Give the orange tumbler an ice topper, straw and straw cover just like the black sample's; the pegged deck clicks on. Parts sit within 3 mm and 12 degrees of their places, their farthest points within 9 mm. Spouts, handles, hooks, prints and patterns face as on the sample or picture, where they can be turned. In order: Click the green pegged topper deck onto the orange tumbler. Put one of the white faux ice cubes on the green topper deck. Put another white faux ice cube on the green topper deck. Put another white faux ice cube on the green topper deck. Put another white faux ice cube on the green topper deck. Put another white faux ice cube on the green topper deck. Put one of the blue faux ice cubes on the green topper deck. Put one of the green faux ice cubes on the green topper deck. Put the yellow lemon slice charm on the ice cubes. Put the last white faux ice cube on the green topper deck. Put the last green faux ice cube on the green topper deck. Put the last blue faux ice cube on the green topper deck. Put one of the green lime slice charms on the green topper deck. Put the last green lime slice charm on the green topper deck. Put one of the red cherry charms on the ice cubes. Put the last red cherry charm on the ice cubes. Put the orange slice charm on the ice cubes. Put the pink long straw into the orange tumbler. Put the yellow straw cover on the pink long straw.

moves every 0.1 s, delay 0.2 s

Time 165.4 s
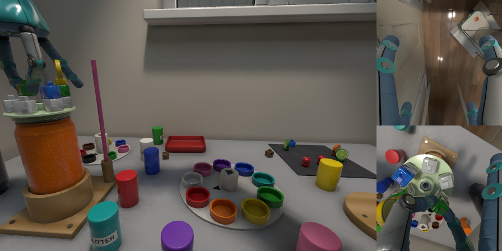C517 R437511316502600498409502540012t500488622i584500618m500513622r417500619e509458323 L398479237500600499574500567126t500573623i573500623m500427623r427500623e379456175 E458516

R501512500t500519487m500474483
R500499500500500500500m500473481
R500498500500500499500
hold
hold
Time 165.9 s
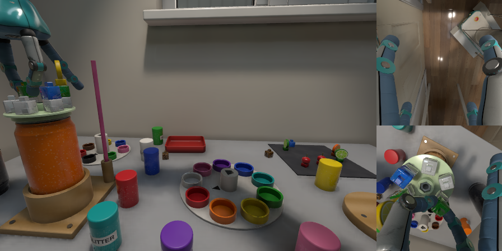C517 R437511316501600498409502541012t500489621i584500618m500514622r417500619e509458324 L398479237500600499574500567126t500573623i573500623m500427623r427500623e379456175 E458516

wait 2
Rt500513492m500479488r499500499
R501499500t500504498m500493497r499500500
Rt500499500m500501500
Rt500498500m500502500r499500499
Rt500498500m500503500
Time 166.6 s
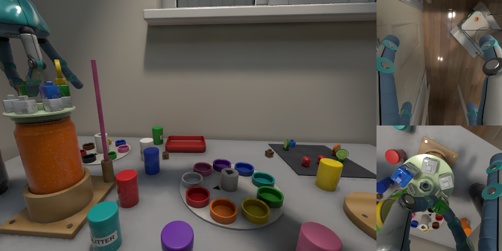C517 R437511316502600498409502541013t500488622i584500618m500514622r418500619e508458323 L398479237500600499574500567126t500573623i573500623m500427623r427500623e379456175 E458516

Rr501500501
Rr499500500
hold
R501496499m500499500
R501492499t500498500i506500496m500501500r494500496
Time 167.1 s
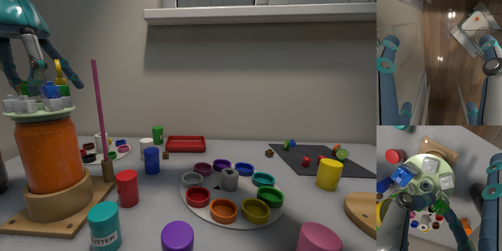C517 R437511316502600498409503540019t500485622i584500618m500517622r417500619e509458323 L398479237500600499574500567126t500573623i573500623m500427623r427500623e379456175 E458516

R500483499t500497501i505500497m500502501r492500494
R500472499500501500500t500496501i509500493r494500496
R503465499500503500500t500496501m500503501r492500493
R509462502500506500500
R518466507500508500500i504500496
